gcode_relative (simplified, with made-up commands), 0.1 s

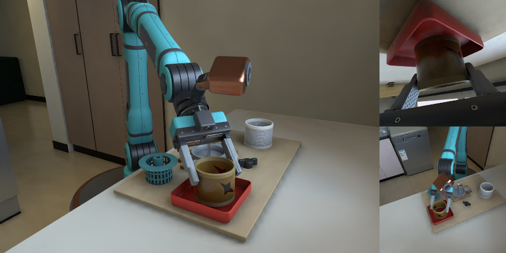R 615 -527 71, 56 -53 -63, 69 73 0, 76. Camera 775 -963 321, -41 85 -32, 90 43 -2

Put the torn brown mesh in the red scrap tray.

G91 G1 X-0.4 Y0.4 Z-0.4 A0.0 B0.0 C0.0 S74.3
